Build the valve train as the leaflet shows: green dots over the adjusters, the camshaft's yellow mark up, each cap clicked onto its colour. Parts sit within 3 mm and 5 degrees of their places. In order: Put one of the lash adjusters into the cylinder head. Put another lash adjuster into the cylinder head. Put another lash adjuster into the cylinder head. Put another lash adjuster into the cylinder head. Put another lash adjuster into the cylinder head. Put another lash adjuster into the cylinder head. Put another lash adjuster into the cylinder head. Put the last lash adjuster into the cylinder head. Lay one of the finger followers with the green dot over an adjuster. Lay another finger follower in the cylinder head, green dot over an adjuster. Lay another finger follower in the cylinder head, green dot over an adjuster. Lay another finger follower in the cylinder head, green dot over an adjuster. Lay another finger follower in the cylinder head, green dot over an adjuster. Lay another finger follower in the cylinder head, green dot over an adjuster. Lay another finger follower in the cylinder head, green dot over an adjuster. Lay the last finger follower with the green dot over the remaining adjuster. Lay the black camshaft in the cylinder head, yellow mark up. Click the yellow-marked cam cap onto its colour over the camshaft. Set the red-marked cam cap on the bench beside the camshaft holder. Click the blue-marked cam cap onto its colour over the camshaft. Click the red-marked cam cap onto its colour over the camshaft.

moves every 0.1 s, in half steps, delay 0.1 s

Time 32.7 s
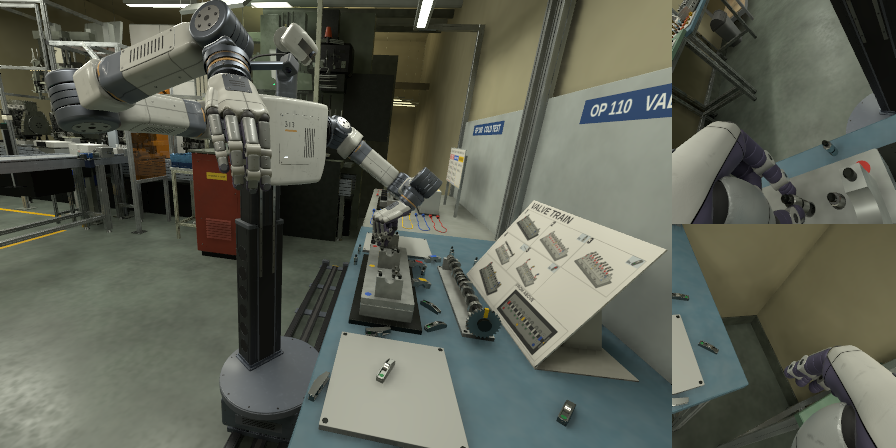C516 R471513363500600500546500411096t515488623i521606624m504606625r487607622l472604602e383491406 L543575479499600500600501508001t516465624i516444626m507455563r490458556l478459551e571543556

hold
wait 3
L500504500501500502500
L500506500500500504500
L500508500
L500510500
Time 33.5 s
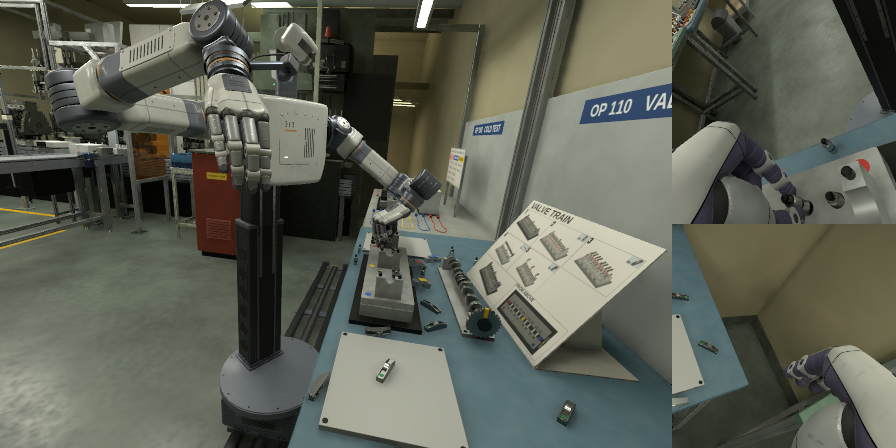C516 R471513363500600500546500411096t515488623i521606624m504606625r487607622l472604602e383491406 L542577479498600500600502509001t516465624i516444626m507455563r490458556l478459551e571544556

L500512500
L500512500
L500512500
L500512500
L500512500
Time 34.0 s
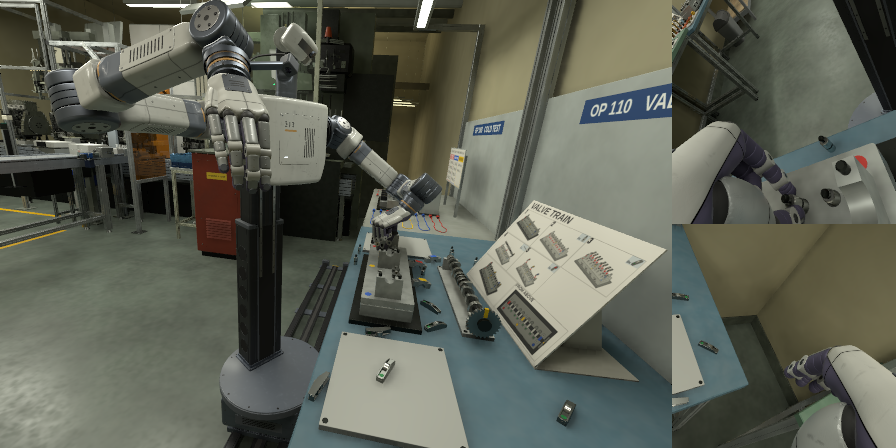C516 R471513363500600500546500411096t515488623i521606624m504606625r487607622l472604602e383491406 L543579479498600500600502509001t516465624i516444626m507455563r490458556l478459551e570545557

L500508500
hold
hold
hold
Lt501494498i501506498
L500498500t500499500i500501500
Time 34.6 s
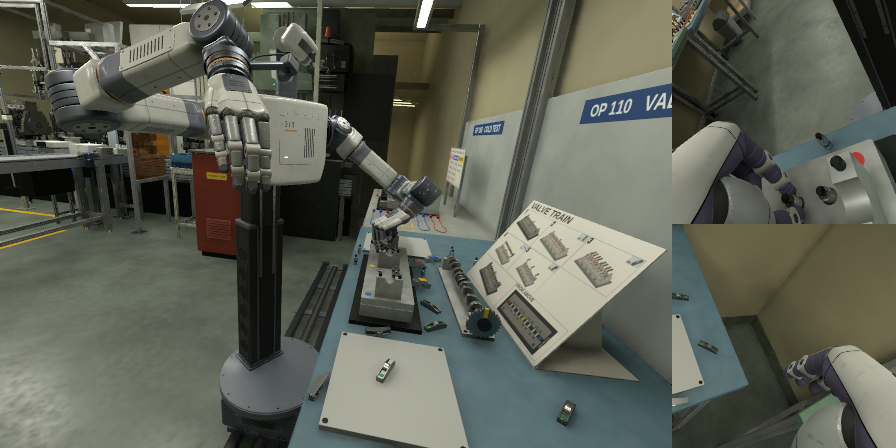C516 R471513363500600500546500411096t515488623i521606624m504606625r487607622l472604602e383491406 L543581479498600500600502509001t515466624i516444626m507455563r490458556l478459551e570545557

Lt500502500i500498500
Lt500504500i499496500
Lt500508500i499490499m500500502r500501502l500501501
Lm500503504r500502506l500502505
Lt500503500i500495500m500501507r500501505
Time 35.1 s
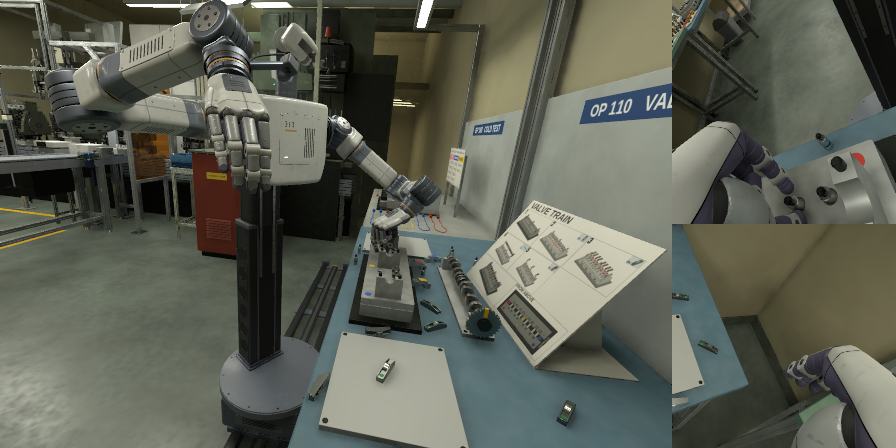C516 R471513363500600500546500411096t515488623i521606624m504606625r487607622l472604602e383491406 L543580479498600500600502509011t515472625i515436625m507456564r490458557l478459551e570545557

Li500499500m500500504
Lt500499500m500500503r500500502l501500502
L500498500m500500502r500500502
L500494500r500500502l501500502
L500488500m500500502r500500502l500500502
